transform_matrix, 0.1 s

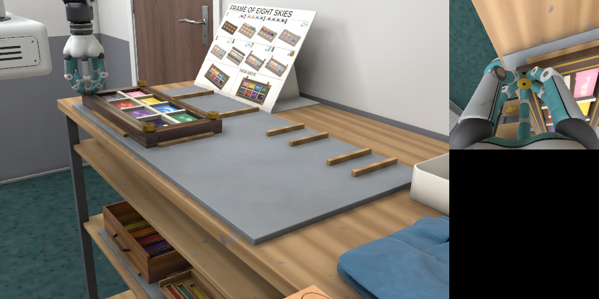R 380 437 62, -1 0 -100, 34 -94 0, 19, tips 0 -18 146, 18 -5 146, 10 15 146, -9 14 146, -16 -5 146. Base. Camera -13 -855 369, 52 78 -36, 83 -55 0
matrix: 0.942 0.336 -0.005 0.380 0.336 -0.942 0.000 0.437 -0.005 -0.002 -1.000 0.062; gripper: 0.019; thumb: 0.000 -0.018 0.146; index: 0.018 -0.005 0.146; middle: 0.010 0.015 0.146; ring: -0.009 0.014 0.146; little: -0.016 -0.005 0.146
base: 0.000 0.000 0.000

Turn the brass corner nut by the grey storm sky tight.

matrix: 0.994 -0.111 0.003 0.380 -0.111 -0.994 0.000 0.438 0.003 -0.001 -1.000 0.063; gripper: 0.005; thumb: 0.000 -0.012 0.143; index: 0.009 -0.002 0.142; middle: 0.006 0.008 0.142; ring: -0.005 0.007 0.142; little: -0.007 -0.002 0.142
